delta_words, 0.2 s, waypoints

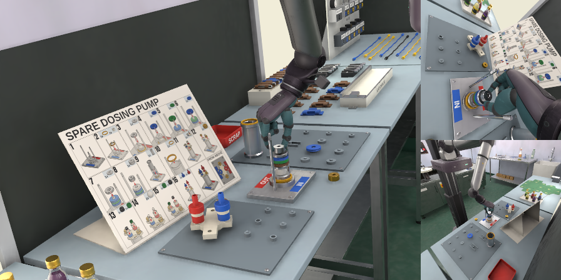R 107 456 1220, -2 100 5, -94 0 -34, 12, tips 13 26 124, 16 62 125, 6 44 63, -10 42 56, -22 41 52. Base. Camera 1369, -4 32 95, 99 13 0

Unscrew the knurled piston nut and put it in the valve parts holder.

R right 5 near 2 tipnear 4 ccw 14 tipright 2 close 12t503510498i501493498m500501499r500501500l500501500 B499501500
